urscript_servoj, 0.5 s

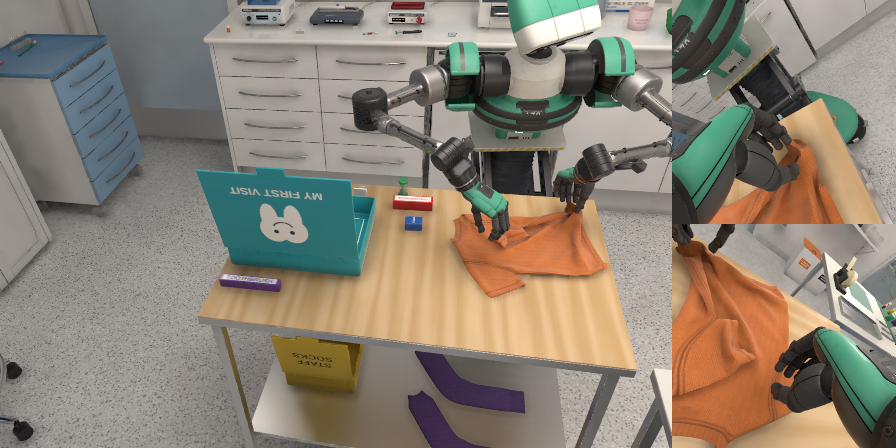R joints 100 60 -83 98 108 -61 -33, 555 -175 885, 1 1 -100, 39 92 1, 14, tips 15 32 124, 21 61 125, 4 62 125, -12 62 122, -28 64 110. L joints 92 30 -79 96 116 -110 -107, 403 75 849, -1 0 -100, 100 0 -1, 26, tips 15 -26 125, 21 -67 125, 4 -68 125, -12 -68 122, -28 -70 110. Torso joints 157. Base. Camera 1619 -419 1739, -78 -9 -62, -7 100 -6
servoj([1.7485, 1.0410, -1.4489, 1.7132, 1.8863, -1.0685, -0.5786]) # right
rq_move(218) # right
set_thumb([0.015, 0.032, 0.124]) # right
set_index([0.021, 0.061, 0.125]) # right
set_middle([0.004, 0.062, 0.125]) # right
set_ring([-0.012, 0.062, 0.122]) # right
set_little([-0.028, 0.064, 0.110]) # right
servoj([1.6023, 0.5216, -1.3755, 1.6725, 2.0190, -1.9276, -1.8714]) # left
rq_move(185) # left
set_thumb([0.015, -0.026, 0.125]) # left
set_index([0.021, -0.067, 0.125]) # left
set_middle([0.004, -0.068, 0.125]) # left
set_ring([-0.012, -0.068, 0.122]) # left
set_little([-0.028, -0.070, 0.110]) # left
set_torso([0.157])
set_base([0.000, 0.000, 0.0000])

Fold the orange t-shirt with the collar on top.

servoj([1.7460, 1.0828, -1.4475, 1.7684, 1.8832, -1.0642, -0.5630]) # right
rq_move(217) # right
set_thumb([0.014, 0.033, 0.124]) # right
set_middle([0.004, 0.062, 0.126]) # right
set_little([-0.028, 0.065, 0.110]) # right
servoj([1.6336, 0.5514, -1.4063, 1.6670, 2.0492, -1.8796, -1.8362]) # left
rq_move(196) # left
set_thumb([0.015, -0.030, 0.124]) # left
set_index([0.021, -0.066, 0.125]) # left
set_middle([0.004, -0.066, 0.125]) # left
set_ring([-0.012, -0.067, 0.122]) # left
set_little([-0.028, -0.069, 0.110]) # left
set_base([0.000, 0.000, 0.0001])
